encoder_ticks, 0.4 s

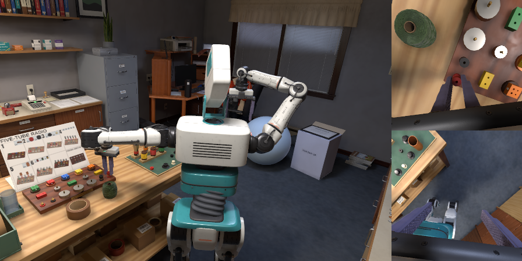R joints 148 35 -108 102 -42 98 -117, 341 -149 407, 0 0 -100, 0 -100 0, 128. L joints 81 115 -98 109 -92 74 -14, 219 583 57, 0 0 -100, 13 99 0, 23. Torso joints 381. Base. Camera -1086 44 884, 93 3 -37, 5 -100 5
3734,2451,816,3212,1575,3168,714,128,2970,3361,933,3286,1007,2885,1890,23,381,0,0,2048

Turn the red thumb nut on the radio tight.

3732,2453,815,3215,1573,3166,714,128,2961,3358,938,3285,1008,2882,1321,18,383,0,0,2048
